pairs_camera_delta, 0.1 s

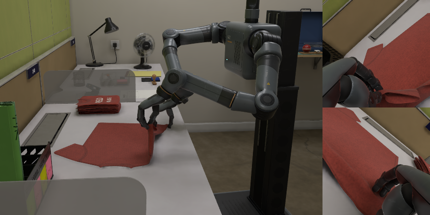R 4 86 1771, -7 95 29, -100 -8 3, 53, tips 16 11 123, 27 80 125, 6 82 124, -16 80 121. L -49 66 1448, 0 96 29, 100 2 -5, 0, tips 18 -47 120, 25 -60 125, 6 -56 124, -13 -51 121. Base. Camera 1364, 0 -96 -29

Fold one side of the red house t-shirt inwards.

R: position x=-3 y=+2 z=+1 rotation rx=+0.1 ry=+0.0 rz=+0.4 grip=-33 thumb thumb_x=+3 thumb_y=+29 thumb_z=-6 index index_x=-1 index_y=-15 index_z=-2 middle middle_x=+0 middle_y=-8 middle_z=-2 ring ring_x=+0 ring_y=-4 ring_z=+0 | L: position x=-1 y=+0 z=+0 thumb thumb_x=+4 thumb_y=-24 thumb_z=-13 index index_x=-2 index_y=+23 index_z=-10 middle middle_x=+0 middle_y=+10 middle_z=-5 ring ring_x=+0 ring_y=+0 ring_z=+0
